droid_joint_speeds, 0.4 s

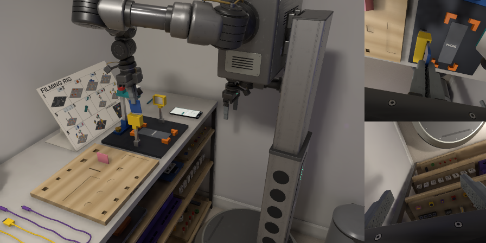R joints -27 6 -12 131 -1 -104 14, 226 -222 26, 0 0 -100, 0 100 0, 110. L joints 101 31 -116 111 -68 8 -6, 463 229 221, -10 -1 -99, 11 -99 0, 3. Torso joints 876. Base. Camera -258 1043 703, 46 -75 -48, -86 -51 -2

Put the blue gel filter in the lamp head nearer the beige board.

[0.00, 0.00, 0.00, 0.00, 0.00, 0.00, 0.00, 0.00, -0.03, -0.01, -0.01, -0.04, 0.01, -0.01, -0.03, 1.00, 0.000, 0.000, 0.000, 0.000]
